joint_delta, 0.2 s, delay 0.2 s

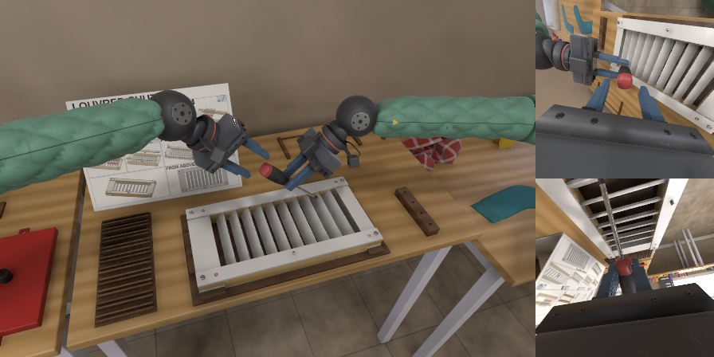R joints 98 49 -95 119 -65 47 152, 665 -19 178, -1 71 -71, -100 0 1, 27. L joints 125 49 -118 119 139 -41 46, 664 62 252, 0 -71 -71, 0 71 -71, 50. Torso joints 597. Base. Camera 139 193 736, 68 -21 -70, -29 -96 1

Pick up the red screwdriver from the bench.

R499501500500500500499473 L497496500500498505502500 B500500500
